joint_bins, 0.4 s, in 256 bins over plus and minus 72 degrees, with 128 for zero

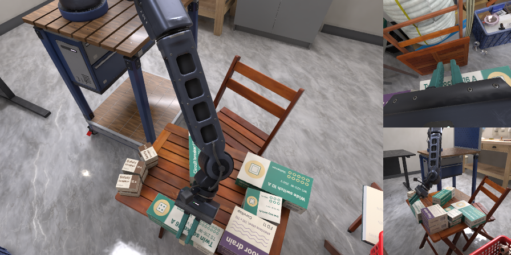R joints -67 77 -9 62 -68 42 -57, 725 711 644, 78 -3 -62, -4 -100 0, 17. Camera 850 795 1331, -55 -27 -79, -45 89 0

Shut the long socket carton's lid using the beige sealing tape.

127 131 127 127 127 128 131 0
